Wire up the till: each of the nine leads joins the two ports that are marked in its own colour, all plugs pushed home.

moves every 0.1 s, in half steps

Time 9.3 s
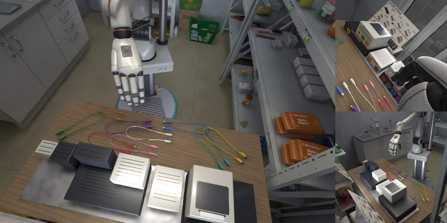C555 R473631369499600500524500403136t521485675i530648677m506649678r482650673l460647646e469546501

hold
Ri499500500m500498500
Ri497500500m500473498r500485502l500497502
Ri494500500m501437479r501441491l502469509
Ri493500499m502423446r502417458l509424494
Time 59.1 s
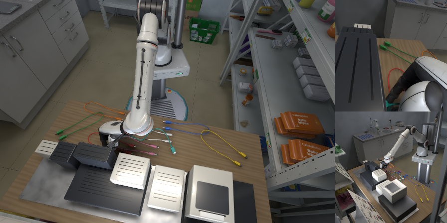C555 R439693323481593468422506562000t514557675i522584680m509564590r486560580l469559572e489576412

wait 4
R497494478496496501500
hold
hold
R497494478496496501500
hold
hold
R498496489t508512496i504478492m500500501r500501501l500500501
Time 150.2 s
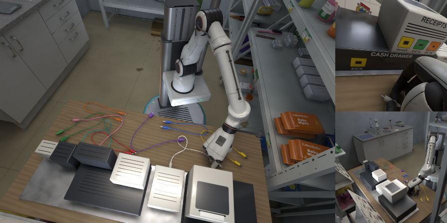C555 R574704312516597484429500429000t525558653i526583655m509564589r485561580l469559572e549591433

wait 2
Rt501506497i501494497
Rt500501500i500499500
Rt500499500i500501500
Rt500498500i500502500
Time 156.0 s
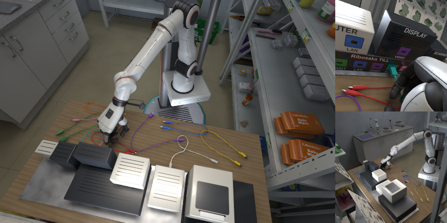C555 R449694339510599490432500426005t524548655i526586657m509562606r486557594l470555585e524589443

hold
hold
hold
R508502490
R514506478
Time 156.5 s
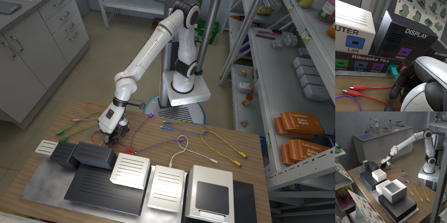C555 R449694339510599490432500426005t524548655i526586657m509562606r486557594l470555585e524589443

R520512469
R522518468
R518530476
R510536486
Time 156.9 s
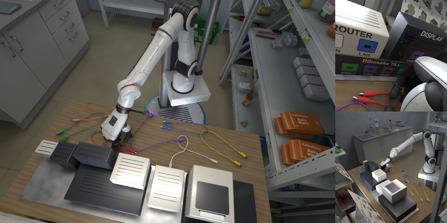C555 R453698332510599491433500426005t524548655i526586657m509562606r486557594l470555585e523590439

R504534495
R502522499
R501512502
R502506503
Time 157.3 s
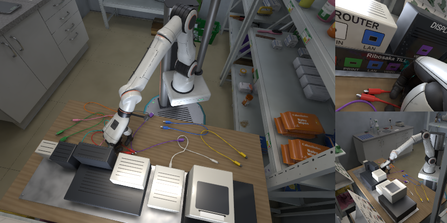C555 R454704331510599490433500426005t525548655i526586657m509562606r486557594l470555585e521591437

hold
Ri499499500
Rt500502500i500497500
Rt500504500i500495500
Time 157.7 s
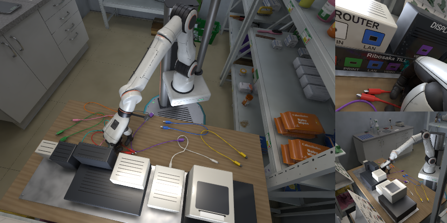C555 R454704331510599490433499426004t525548654i525585657m509562606r486557594l470555585e522591437

hold
Rt500503500i501495500
Rt500503500i501495500
Ri500495500
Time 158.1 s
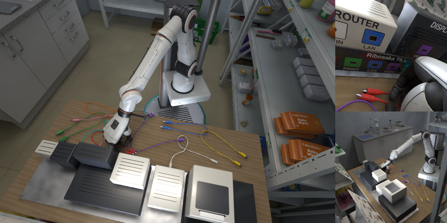C555 R454704331510599490433499426000t525553654i526580657m509562606r486557594l470555585e522591437

Rt500503500i500495500
Rt499503500i500495500
Rt500503500
Rt500504501i501495500
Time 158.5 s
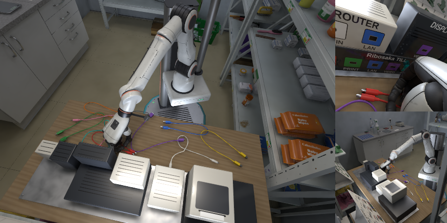C555 R454704331510599490433499426000t525556654i526576657m509562606r486557594l470555585e522591437

Rt500504500
Rt500504500i500499500
Rt500502498i500497498m500500499r500500499
Rt500505497i501494497m500500496r500501497l500500497
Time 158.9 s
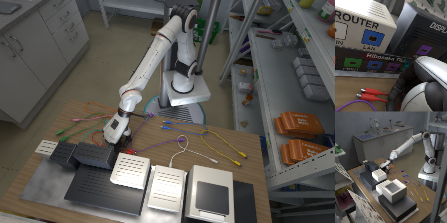C555 R454704331510599490433499426000t525557655i526576658m509562606r486557594l470555585e522591437

Rt500507496i501491495m500499495r500500496l501501496
Ri501492496m500500495r500500496
Rm500500495r500500496l501501496
Rm500500496r500500496
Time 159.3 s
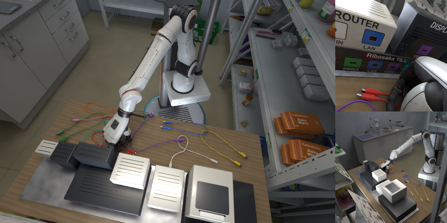C555 R454704331510599490433499426000t525557655i526575657m509562599r486557589l470556580e522591437

Rm500500496r500500496l501501497
Rm500500496r500501496l500501497
Rm500500496r500501496l500501497
R504502502m500500496r499501496l500501497
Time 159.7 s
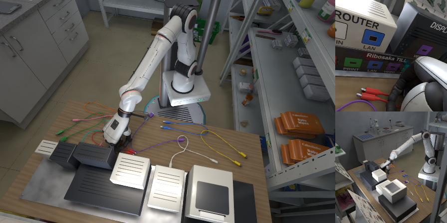C555 R454704331510599490433499426000t525557655i526575657m509562595r486558585l470558576e522591437

R510490501m500501496r499501496l500501497
R521476498m500501497
R537466497m500502498r500502498l500501498
R548466497t500505497i501494497
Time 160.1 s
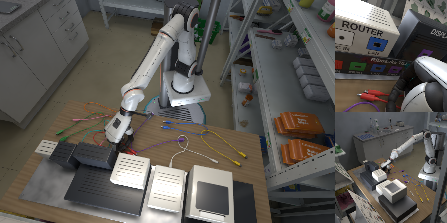C555 R458700331510599490433500426000t525557655i526575657m509564590r486559580l469559573e524590440

R557476495t500506497r500502499
R563488494i501493497
R566498494t501508496i502492496
R567502496
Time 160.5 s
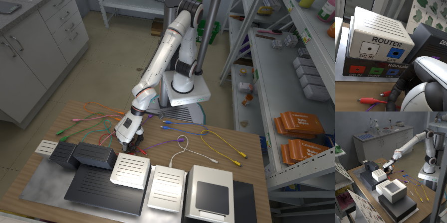C555 R471697329510599490433499426000t525556655i526575657m509564589r486561579l469560572e530588444

R566502494
R564504495502500499500
R553502496
R535502498
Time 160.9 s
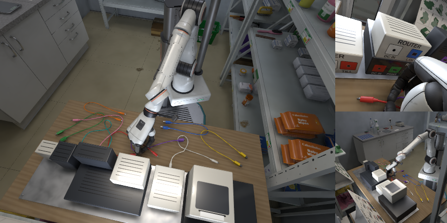C555 R484698328510599491432500426000t525556655i527575657m509564589r486561579l469560572e533587447

R516500499
Rt500507497i500494497
Rt500505498i500496498
Rt500504498m500499502r500500501l501499502
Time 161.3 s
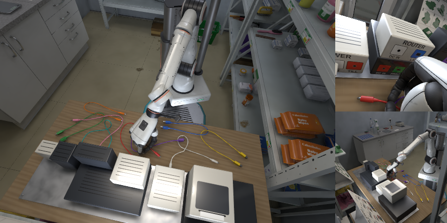C555 R487698328510599491433500426000t525556655i526575657m509564589r486561579l469560572e534587447

Rm500499503r500499502
Rm500499503r500499503l501499503
hold
Rm500500502
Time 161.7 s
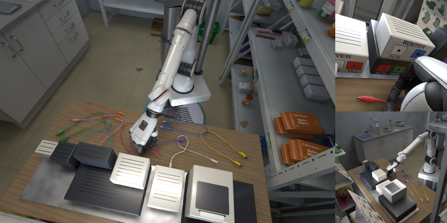C555 R487698328510599491433500426000t525556655i527575657m509563592r486560583l469558575e533587447

hold
hold
R497510507
R495520511
R494524513
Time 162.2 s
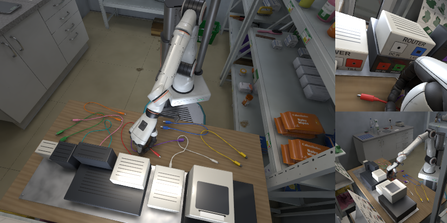C555 R486700329510599491433500426000t525556655i527575657m509563594r486560583l470558575e533587447

R494522513
R496514508
hold
hold
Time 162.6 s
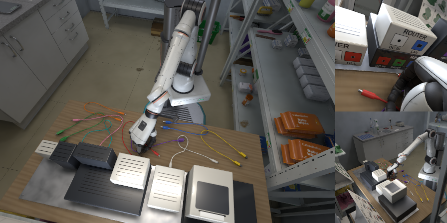C555 R485703330511599490433500426000t525556655i527575657m509563594r486560583l470558575e533587446

hold
Rt500500498i500501498m500499502r500499502l501499502
Rt500492499i499510499m500498506l501497504
Rt500486501i498516500m500500505r500498509l500499504
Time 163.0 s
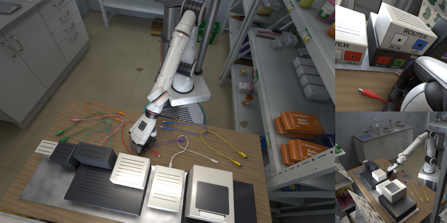C555 R485703330511599491433500426000t525552654i526580656m509561598r486558585l470556578e533588446

Rt500487501i498516501m500500503l501497505
Ri498512501m500500503r500499506l501498504
Ri498508500m499500506r500500503l501499503
Ri499505501
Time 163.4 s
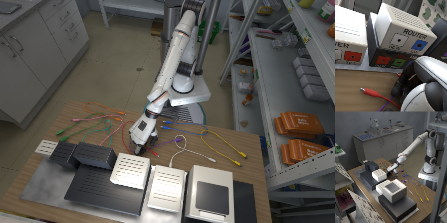C555 R485703330510599491433500426016t525541655i524595656m509562603r486557593l470554583e533588446

Rl500501502
hold
Ri500501501m500500501
Ri500500501
hold
Ri500499501
Ri499499501
R501496502t499499500
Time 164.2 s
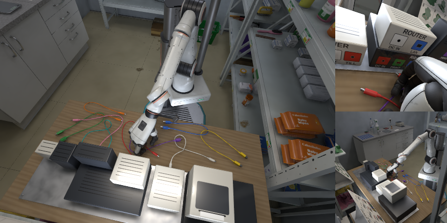C555 R485703330510599490433500426016t525541655i524594656m509562605r486557594l470555584e533587446

R501474502
R501452502t500499500i500499500
R498444508500492500500
R498450518501484497500i500499499
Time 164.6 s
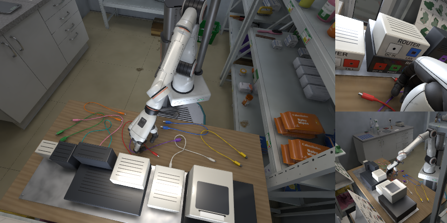C555 R485695331510599491434500425017t524540655i524594657m509562605r486557594l470555584e535587450

R497466524501478494500
R494482523501474494500
R492490524503470493500
R493492526503468493500
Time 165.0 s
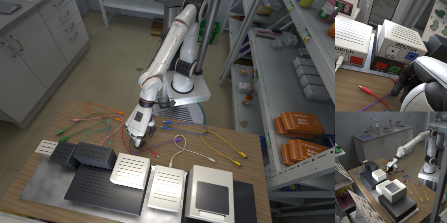C555 R484690337515599495449503414017t524540655i524594657m509562605r486557594l470555584e535587453

R494494528500466493500
R494496528502466492500
R493496526503464493500
R493498526503464493500
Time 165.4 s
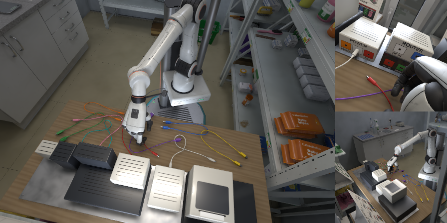C555 R483689342520598500473506404017t524540655i524594657m509562605r486557594l470555584e533587452

R493500526502464492500
R492500524502464492500
R493502526503464493500
R495502525504464492500
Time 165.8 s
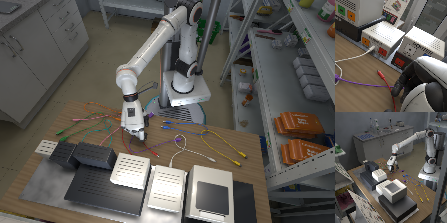C555 R482689348524597507500507400017t524540655i524594657m509562605r486557594l470555584e527588447

R495502525504464492500
R493504526504464492500
R495504525504464492500
R495504525504464492500
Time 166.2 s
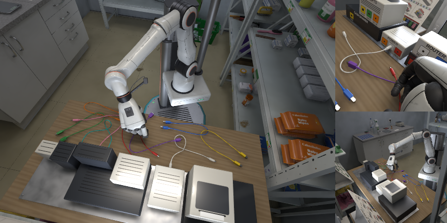C555 R481689353526596514524508403017t524540655i524594657m509562605r486557594l470555584e520590442

R496504527504464492500
R494504528504464492500
R494504528504464492500
R496506529506464494500
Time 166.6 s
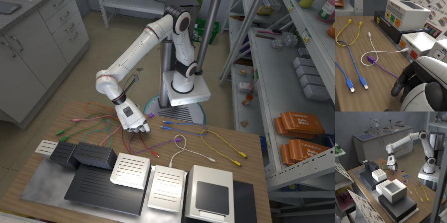C555 R480690360525594523552507415017t524540655i524594657m509562605r486557594l470555584e514593436

R497506531506464494500
R495506532506464494500
R495508535506464494500
R495512535506466494500
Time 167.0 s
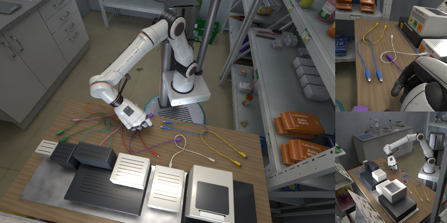C555 R478691367522593531573506432017t524540655i524594657m509562605r486557594l470555584e509596432

R496522527504476495500
R498528518505486497500
R499522510
R501508504503498501500
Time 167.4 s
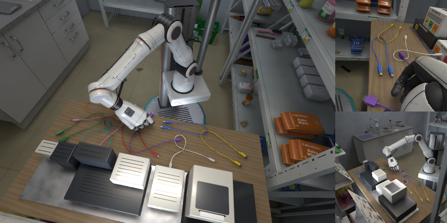C555 R478695371520591535581505441017t524540655i524594657m509562605r486557594l470555584e506599429

R501498502
hold
hold
hold
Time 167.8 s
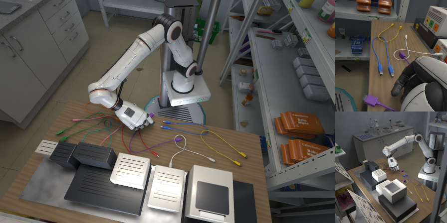C555 R478695371520591536581505442017t524540655i524594657m509562605r486557594l470555584e506599429

R514502514
R528506532498500501500
R537512540
R538520542
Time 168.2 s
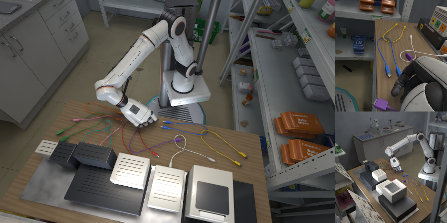C555 R483698377519592535581505442017t524540655i524594657m509562605r486557594l470555584e510596433

R525532527
R509534511500502500500
R501524502
R501512502
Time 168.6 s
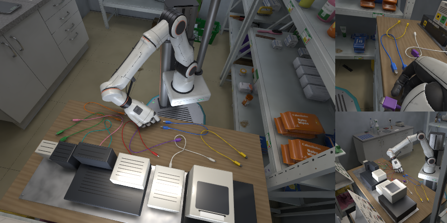C555 R486704379520592535580505441017t524540655i524594656m509562605r486557594l470555584e510595434

R500506500i500499500
R498506501
hold
hold
Rt500505500i500496501
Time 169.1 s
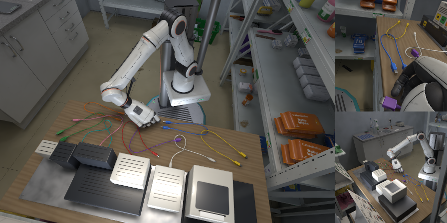C555 R486704379520592535581505441016t524540655i525593656m509562605r486557594l470555584e510595433

hold
R499504503i500496501
Rt500502500i500496501
Rt500502500i500496501
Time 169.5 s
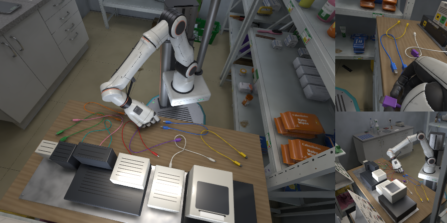C555 R486704379520592534580505441009t525545655i525588656m509562605r486557594l470555584e510595433

Rt500502500i500496501
Rt499503500i500496501
Rt500504499i501495500
Rt500504497i500496498m500500499r499500499l500500499
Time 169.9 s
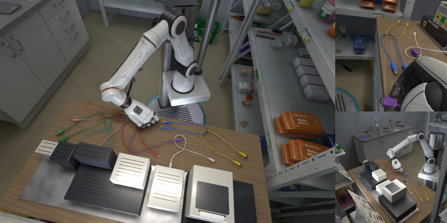C555 R486704379520592534580505441006t524547655i526586657m509562605r486557594l470555584e510595433

Rt501509495i501491495m500500495r499500496l500501497
Rt502513493i502487493l501501496
Ri502488495m500500495r500500496l501501496
Rt501513495i502488495m500500496r500500496l501501496
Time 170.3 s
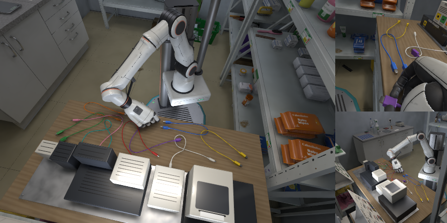C555 R486704379520592535580505441004t525548654i526585655m509562600r486557590l470556580e510595433

Rm500500496r500501496
Rm500500496r500501496l501501497
Rm500500496r500501496l500501497
Rm500500496r500501496l500501497
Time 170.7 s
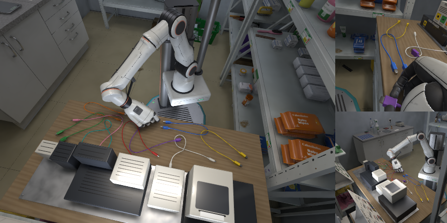C555 R486704379520592535580505441004t525548654i525585655m509562594r486558584l470558576e510595433

R508490502498498504500t503520490i504481491m500501496r500501496l500501497
R524470503494494506500t503525487i505477488m500501497r500501497
R543442503496492512500t503526486i504476486m500501497r500502498l500501498
R557422503504494517500t502523489i503479489m500501497r499502498
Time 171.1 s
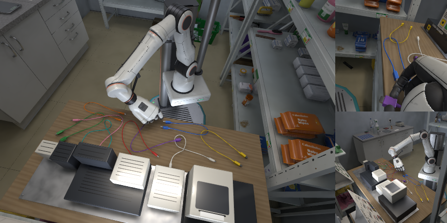C555 R491696380512593533582509444004t525548654i526584655m509563590r486560580l469559573e517592438

R566412502511498524500t502522490i504480490
R567412503516502528500t503524488i501478488r499501499
R564412503517506529500t505527485i498476485r500501499
R558418500516510528500m500500501
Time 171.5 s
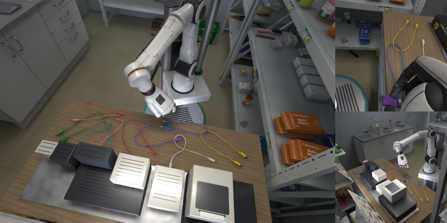C555 R504677380493590544576533444004t525549654i525584656m509564588r486561579l469559572e533587450

R551420497512514528500
R544424497509518528500
R535426496506522527500
R528430491501524526500
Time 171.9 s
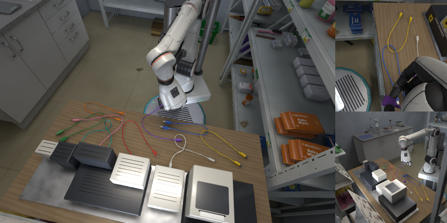C555 R512660379481584550559551437004t526549654i525584656m509564589r486561579l469559572e539586460

R518434488498524523500
R513438487497526521500
R508440487494530521500
R503444486493530519500
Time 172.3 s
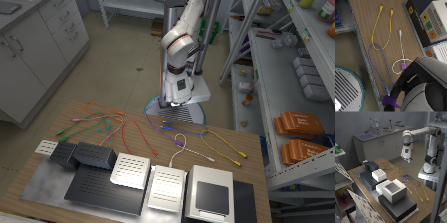C555 R514648377478583552538556427004t526549654i525584656m509564589r486561579l469559572e540587465

R500446486492530517500
R497450485492530517500
R496450486491530516500
R496452486490530514500
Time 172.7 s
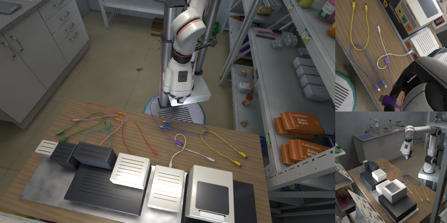C555 R514636373480584551510554416004t526549654i525584656m509564589r486561579l469559572e540587466

R494454484489532512500
R494456484487532513500
R493456486487532513500
R494456487488530511500
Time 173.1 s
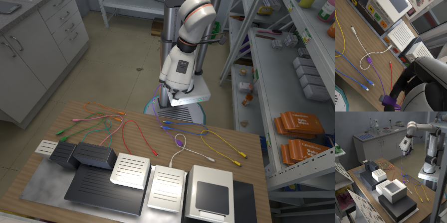C555 R513626369484587547484545412004t526549654i525584656m509564589r486561579l469559572e540587466

R493458486487530509500t502526486
R490458485485532510500
R491460487484530508500
R491460487484530508500
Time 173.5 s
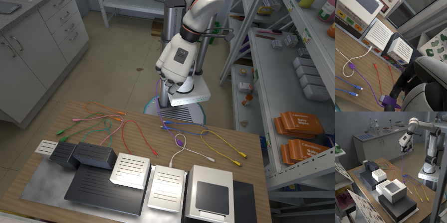C555 R512619366489590541463535414004t525549654i525584656m509564589r486561579l469559572e539587465

R491460487484532508500
R490460485483532507500
R490460485483530507500
R491460487483530507500
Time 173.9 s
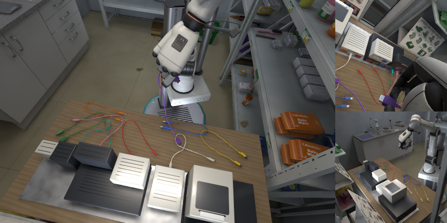C555 R509609362493595530440520423004t525549654i525584656m509564589r486561579l469559572e539586464

R491460487480530506500
R490460485479530504500
R490462485479528504500
R492460484479528504500
